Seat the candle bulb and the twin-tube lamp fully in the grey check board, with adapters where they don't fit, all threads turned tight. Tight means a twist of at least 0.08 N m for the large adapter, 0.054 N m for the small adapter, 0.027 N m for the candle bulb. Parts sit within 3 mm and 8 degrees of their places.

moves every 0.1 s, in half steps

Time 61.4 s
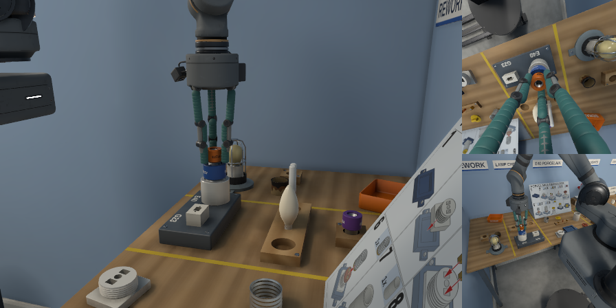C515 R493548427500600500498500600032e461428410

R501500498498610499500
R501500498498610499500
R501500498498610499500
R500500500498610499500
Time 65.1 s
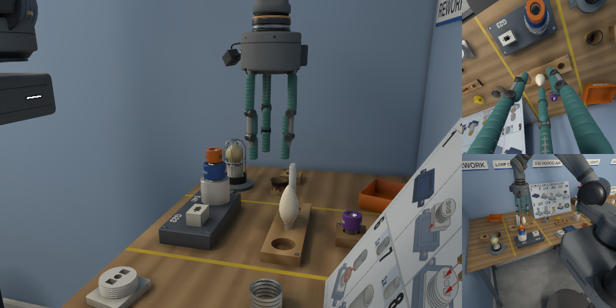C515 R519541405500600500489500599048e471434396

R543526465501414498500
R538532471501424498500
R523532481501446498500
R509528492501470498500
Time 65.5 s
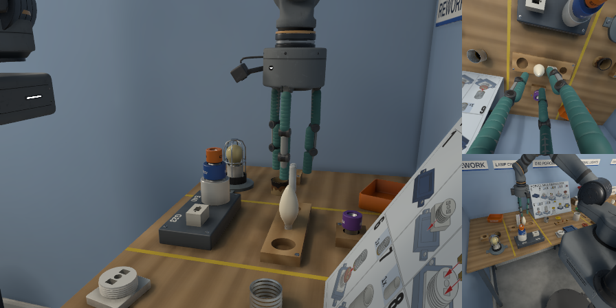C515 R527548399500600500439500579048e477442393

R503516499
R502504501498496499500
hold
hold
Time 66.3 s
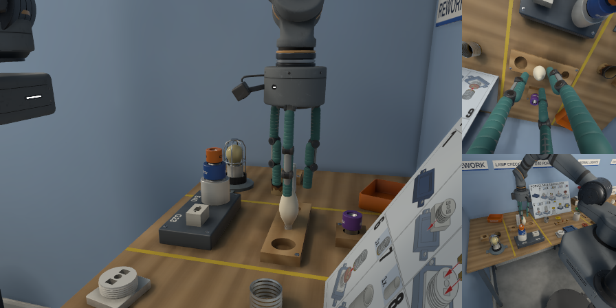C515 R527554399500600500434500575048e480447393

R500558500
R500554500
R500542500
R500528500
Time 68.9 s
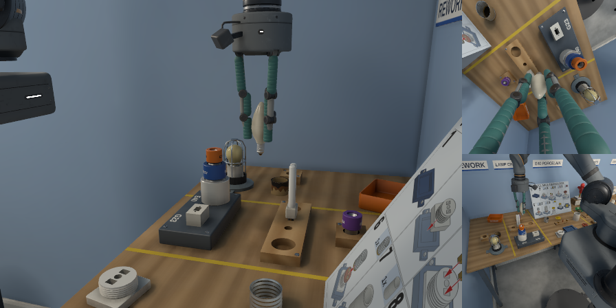C515 R514532410501600500400501502033e465429395

R456478537499400502500
R455482538501400503500
R453486537501400503500
R450488538502402501500
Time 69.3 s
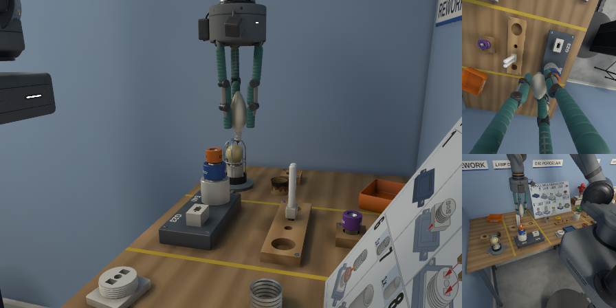C515 R504528418501600500426500433033e458425398

R452490539502404501500
R452498539501410503500
R457508535501422503500
R473518523500446500500
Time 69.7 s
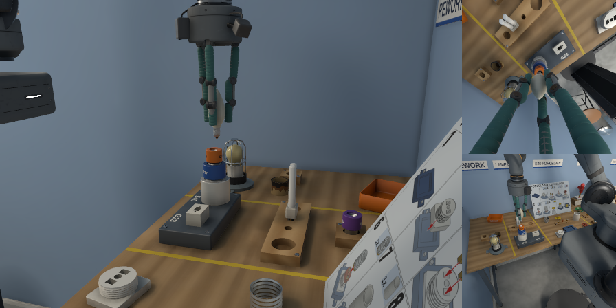C515 R494529426500600500480500402033e452422402

R487524511500468500500
R494518503502486501500
R500506500502496501500
hold
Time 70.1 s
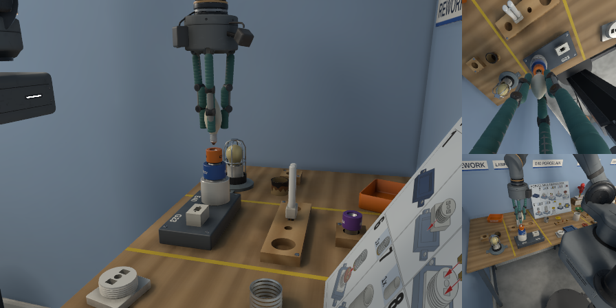C515 R493532427500600500490500400033e452422403

hold
hold
R500502500
R500506500
R499508502
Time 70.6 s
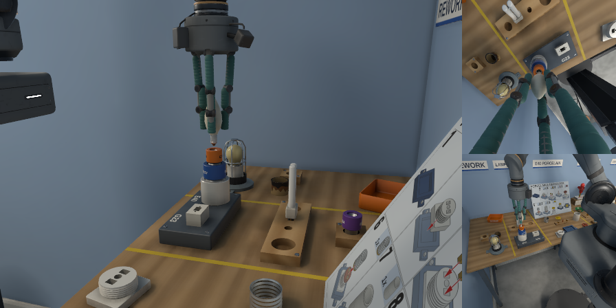C515 R493533427500600500490500401033e452423403

R500510500
R500510500
R500510500
R500510500
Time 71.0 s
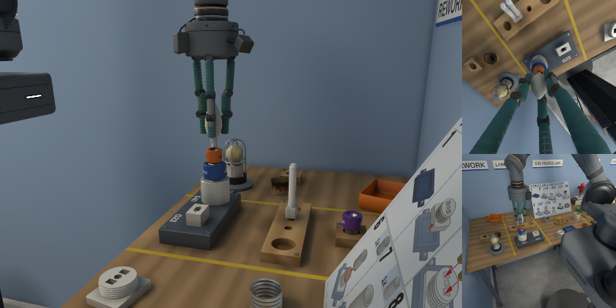C515 R493535427500600500490500401033e453424404

R500510500
R500510500
R500510500
R500510500
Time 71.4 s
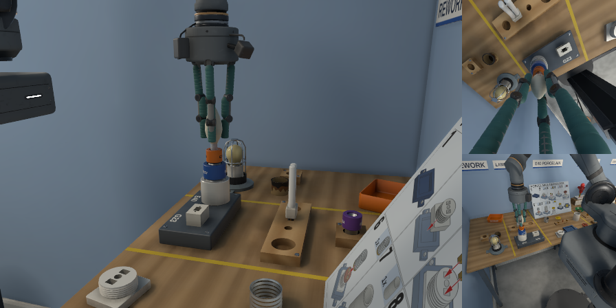C515 R493537427500600500490500401033e454425404

R500508500
R500500500
hold
hold
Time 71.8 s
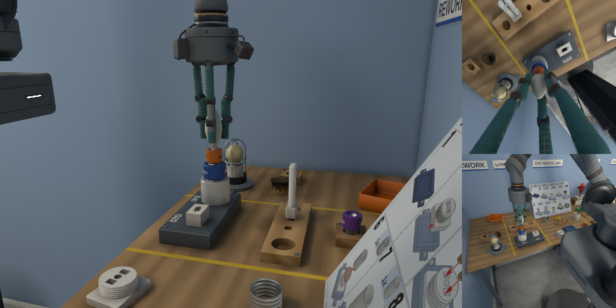C515 R493537427500600500490500401033e454425404

hold
hold
hold
R500500500499516502500
R500500500497536501500
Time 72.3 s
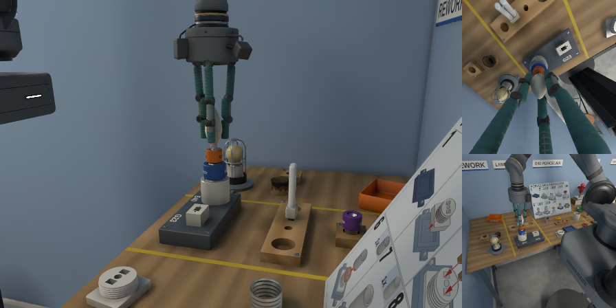C515 R493537427500600500481500402033e454425404

R500500500498568499500
R500500500498594499500
R500500500498606499500
R500502500498610499500
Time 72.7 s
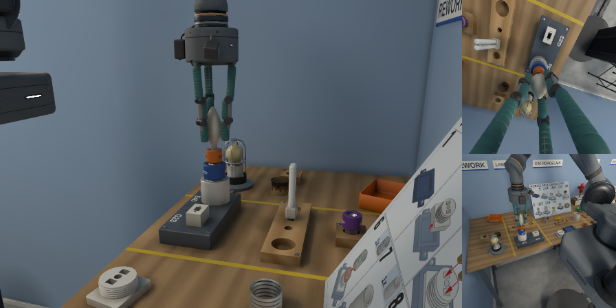C515 R493537427500600500429500429033e454424405

R500502500498610499500
R500500500500610500500
R499500502499610502500
R499500502497610501500
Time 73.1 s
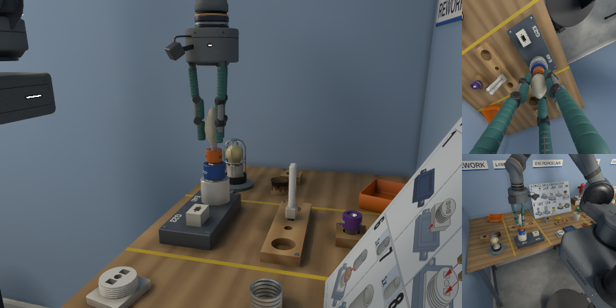C515 R493537427500600500401500515033e455424405

R499502502498610499500
R499500502498610499500
R499500502500610500500
R499500502500610500500
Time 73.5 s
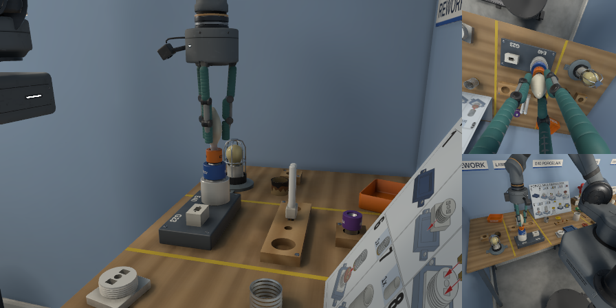C515 R493537427500600500445500584033e455423406

R499500502498610499500
R499500502498610499500
R499500502498610499500
R499500502500610500500
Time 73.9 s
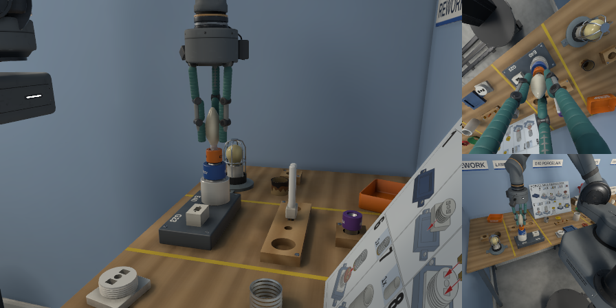C515 R493537427500600500525500597033e455423407

R499500502500610500500
R499500502498610499500
R499500502497610501500
R501500503498610499500e500502500
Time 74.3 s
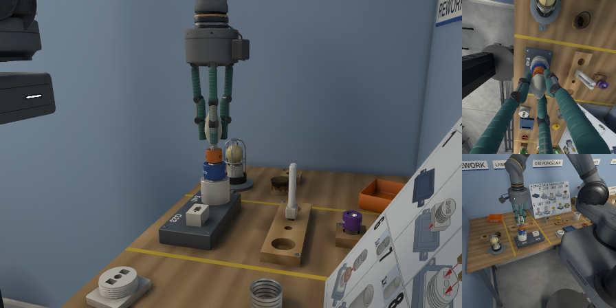C515 R493538427500600500589500546033e456422408

R501500503498610499500
R502500501498610499500
R502500501498610499500
R501500503498610499500
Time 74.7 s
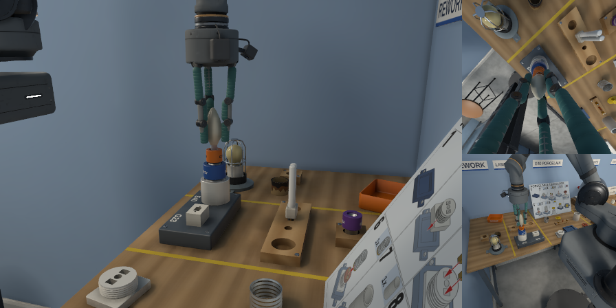C515 R493538427500600500594500466033e456422408

R500500500498610499500
R500500500498602499500
R500500500498564499500
hold
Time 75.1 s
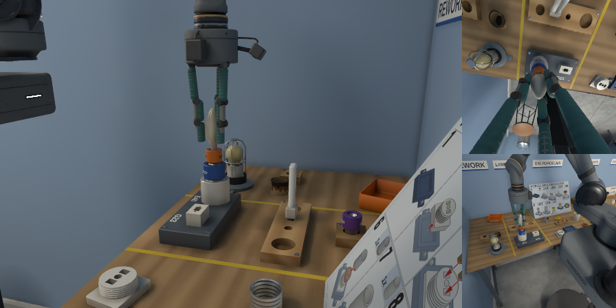C515 R493538427500600500559500419033e456421409

hold
hold
R500500500500500500510
hold
hold
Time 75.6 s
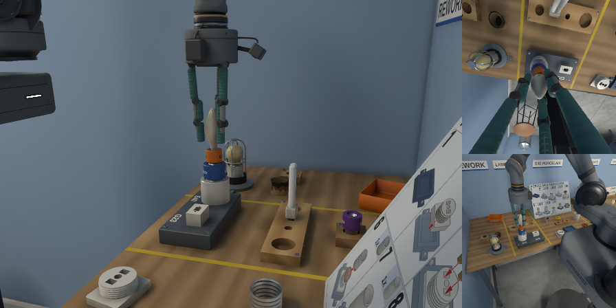C515 R493538427501600500558500419038e456421409

hold
hold
hold
R500500500500476500500
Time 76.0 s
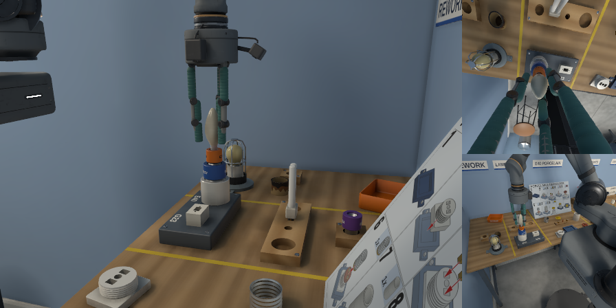C515 R493538427500600500560500420043e456421409

R500500500502432501500
R500500500502400501500
R500500500502392501500
R500500500500390500500
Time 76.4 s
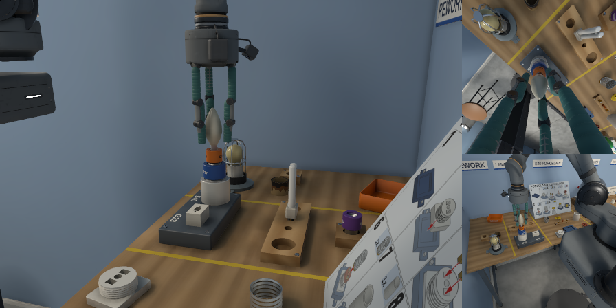C515 R493538427500600500598500480043e456422408

R500500500500390500500
R500500500502390501500
R500500500502390501500
R500500500502390501500
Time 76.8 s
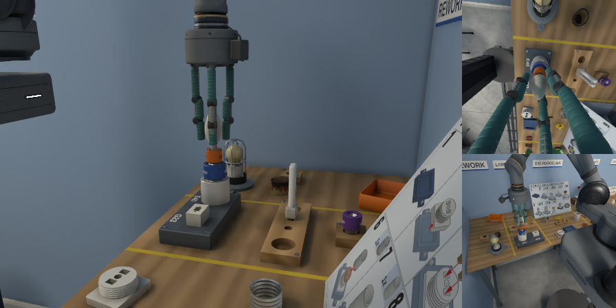C515 R493538427500600500580500560043e456422408

R500500500502392501500
R500500500502392501500
R500500500502390501500
R500500500502390501500
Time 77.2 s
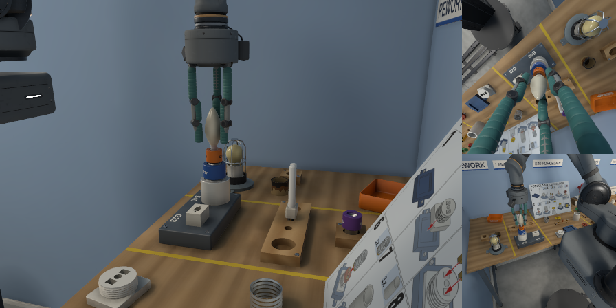C515 R493538427500600500510500599043e455423407

R500500500502392501500
R500500500502390501500
R500500500502390501500
R500500500502392501500
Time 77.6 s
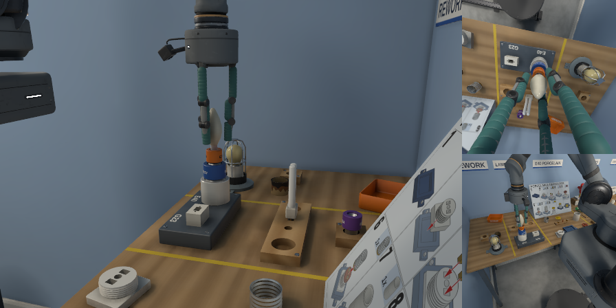C515 R493538427500600500434500575043e455423406

R500500500502390501500
R502500501502390501500
R500500500502390501500
R500500500502390501500
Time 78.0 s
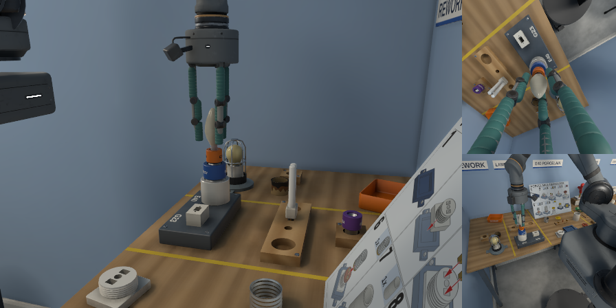C515 R493538427500600500400500501043e455424406

R500500500503392499500
R500500500501416498500
R498500499500460500500
hold
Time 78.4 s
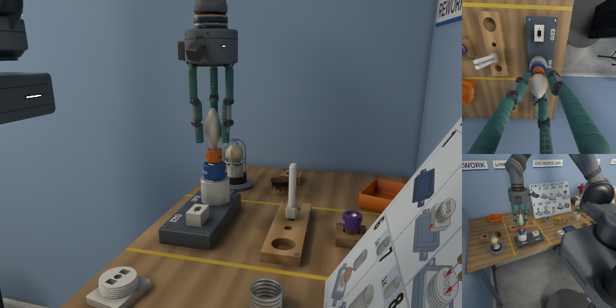C515 R493538427500600500411500454043e455424405

R500500500500500500500
R500500500500500500488
R500500500
hold
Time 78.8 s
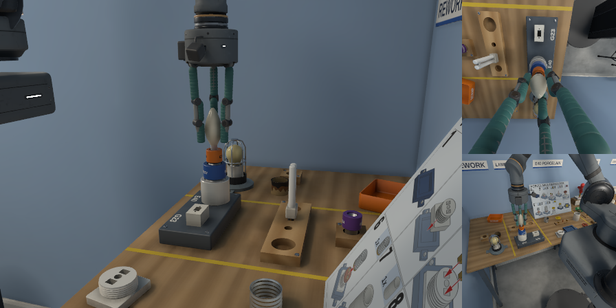C515 R493538427500600500411500454034e455424405

hold
hold
hold
R500500500500524500500
R500500500500570500500
